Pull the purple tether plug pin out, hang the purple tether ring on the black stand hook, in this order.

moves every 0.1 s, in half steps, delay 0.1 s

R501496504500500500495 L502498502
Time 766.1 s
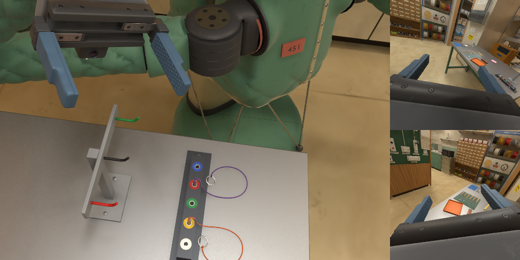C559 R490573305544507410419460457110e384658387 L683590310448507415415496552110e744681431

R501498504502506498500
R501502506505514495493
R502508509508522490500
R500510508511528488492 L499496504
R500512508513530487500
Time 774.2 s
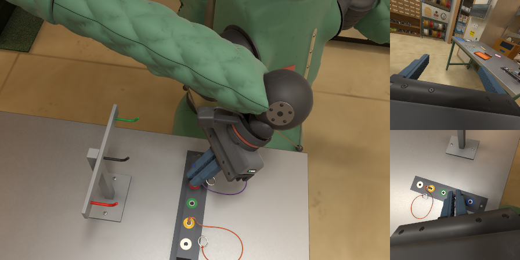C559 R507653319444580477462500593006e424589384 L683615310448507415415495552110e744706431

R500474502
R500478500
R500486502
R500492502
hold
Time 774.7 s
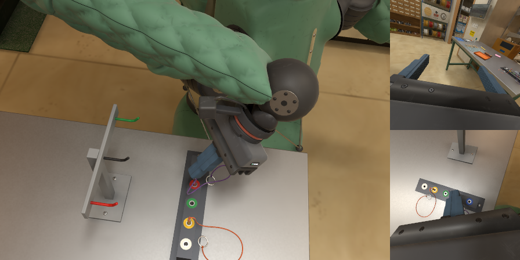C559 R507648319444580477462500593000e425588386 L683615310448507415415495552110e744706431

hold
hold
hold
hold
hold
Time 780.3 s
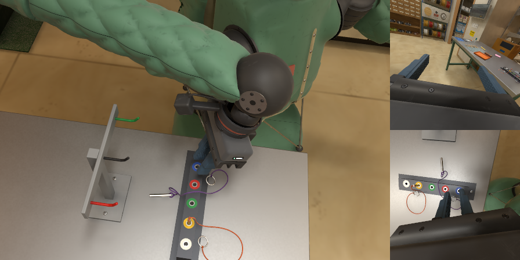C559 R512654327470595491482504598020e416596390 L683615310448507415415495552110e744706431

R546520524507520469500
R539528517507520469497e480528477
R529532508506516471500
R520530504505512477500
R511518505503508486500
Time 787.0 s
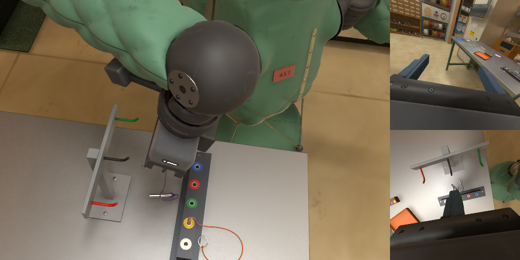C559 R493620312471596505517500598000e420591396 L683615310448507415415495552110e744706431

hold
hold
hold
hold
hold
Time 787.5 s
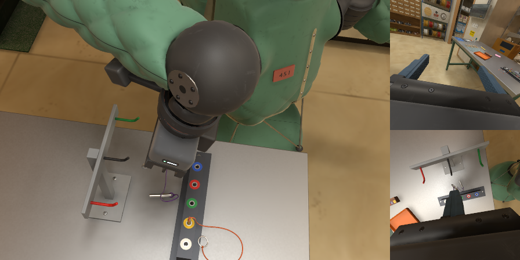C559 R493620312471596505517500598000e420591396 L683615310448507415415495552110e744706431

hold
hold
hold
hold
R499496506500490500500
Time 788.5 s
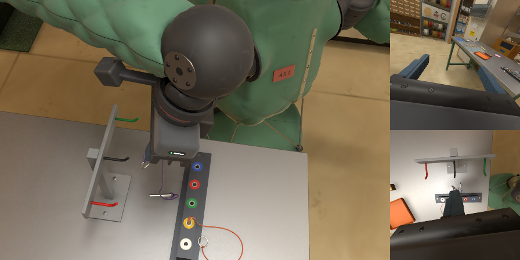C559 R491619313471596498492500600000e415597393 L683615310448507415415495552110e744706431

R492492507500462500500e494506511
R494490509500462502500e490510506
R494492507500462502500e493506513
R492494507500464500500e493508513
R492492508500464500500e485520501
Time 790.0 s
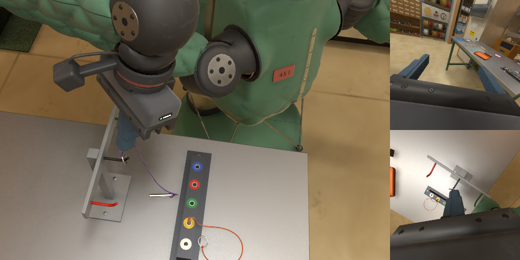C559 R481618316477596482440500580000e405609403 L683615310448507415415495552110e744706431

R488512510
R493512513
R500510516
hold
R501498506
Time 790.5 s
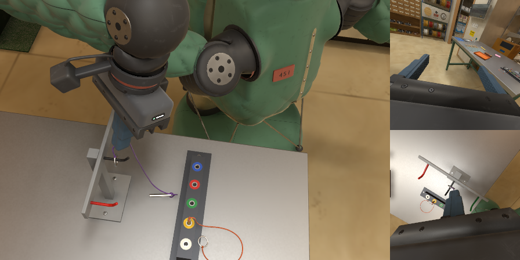C559 R480622319476596482440500580000e402612405 L683615310448507415415495552110e744706431

hold
hold
hold
R500498502500500500516
hold
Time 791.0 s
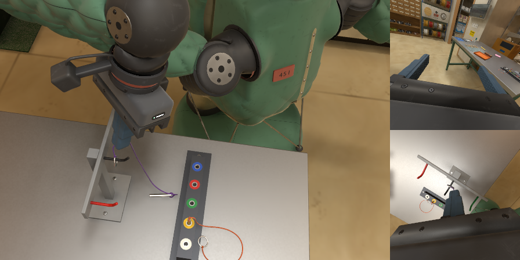C559 R479622319477596482440500580000e402613406 L683615310448507415415495552110e744706431

hold
hold
R502494502500500500506
R507484504
R513472507498498502509
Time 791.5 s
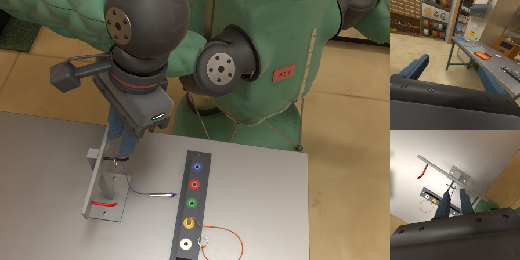C559 R480622319477596482440500580022e402613406 L683615310448507415415495552110e744706431

R527466508492490507500
R539466509488480510505
R545472510485476513500
R545480510484474515506
R543484509484474515500
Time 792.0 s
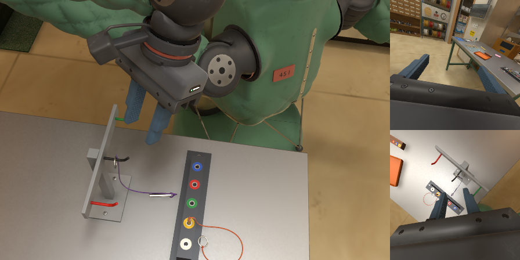C559 R489614320472591470429501570042e406607404 L683615310448507415415495552110e744706431

R543484509483474513503
R537486508485478511500
R529488506490484510500
R515492505495490505500
R503496503
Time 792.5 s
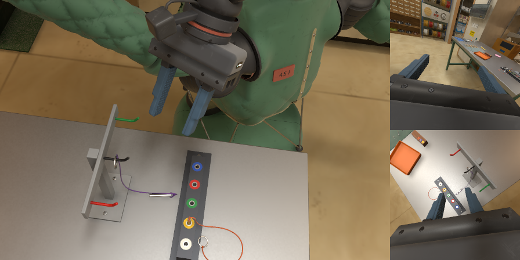C559 R499611322469583454416500554045e409604403 L683615310448507415415495552110e744706431

hold
R500498502
hold
hold
hold
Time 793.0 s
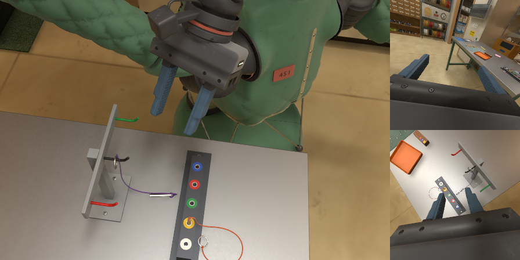C559 R499611322470583453416500554045e408604402 L683615310448507415415495552110e744706431

hold
hold
hold
hold
hold
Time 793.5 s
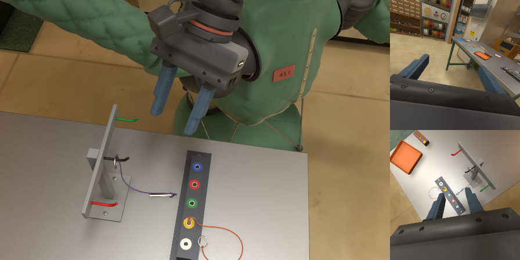C559 R499611322470583453416500554045e408604402 L683615310448507415415495552110e744706431

hold
hold
hold
hold
hold
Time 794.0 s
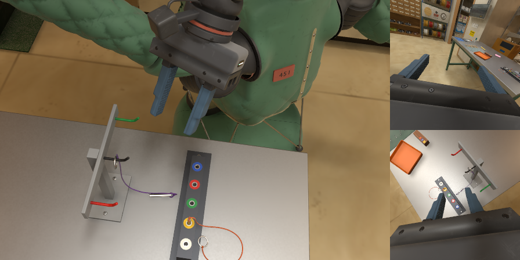C559 R499611322470583453416500554045e408604403 L683615310448507415415495552110e744706431

done
